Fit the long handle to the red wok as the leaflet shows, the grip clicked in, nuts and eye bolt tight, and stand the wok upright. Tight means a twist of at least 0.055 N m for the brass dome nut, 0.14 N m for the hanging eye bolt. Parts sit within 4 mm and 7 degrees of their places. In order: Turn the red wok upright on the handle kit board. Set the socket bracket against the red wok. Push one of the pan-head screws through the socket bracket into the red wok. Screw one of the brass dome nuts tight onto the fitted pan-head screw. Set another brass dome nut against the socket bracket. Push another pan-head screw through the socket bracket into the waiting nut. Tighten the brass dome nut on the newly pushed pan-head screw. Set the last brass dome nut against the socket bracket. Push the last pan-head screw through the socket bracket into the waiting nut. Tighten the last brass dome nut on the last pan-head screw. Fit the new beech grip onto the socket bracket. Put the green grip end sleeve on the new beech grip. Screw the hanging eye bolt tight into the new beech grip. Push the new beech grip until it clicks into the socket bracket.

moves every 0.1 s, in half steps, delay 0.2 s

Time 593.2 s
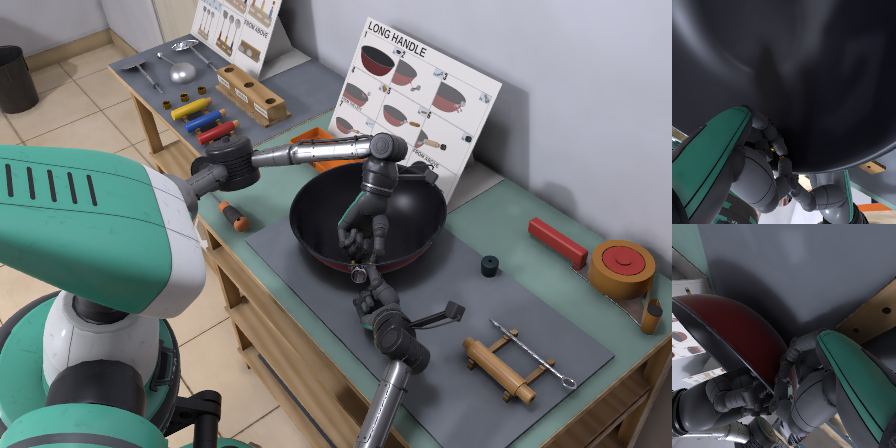C543 R497718450461472588511593534000t520536607i522554608m506545563r490543556l478542551e469721326 L497718450497538407552422466000t518464606i519445608m507457570r490460562l479460556e431695506

Lm500500497l500500498
Lm500500497r500499497l500500498
L499498499500502494500
L499498499500514465500i506523480m500499498r500499498l500499499e470482517
L499500499499524441500
L496498498499518455500
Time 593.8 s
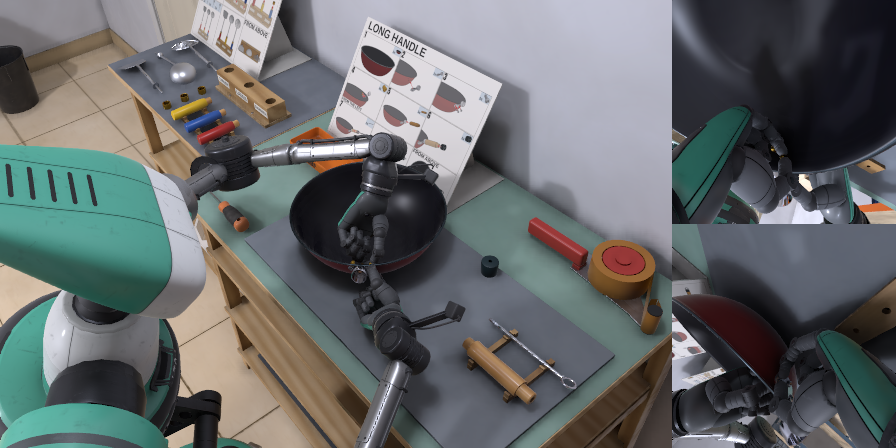C543 R497719450461472588511593534000t520536607i522554608m506545563r490543556l478542551e469721326 L497718450497538408542417464000t518464606i519445608m507457565r490459557l479460552e429694508

L497498500499508482500t502477483i505522481m500499498r500499499l500499499
Li506522481
Rt502512493i499489493 Lt502476482i506523480m500499499
hold
hold
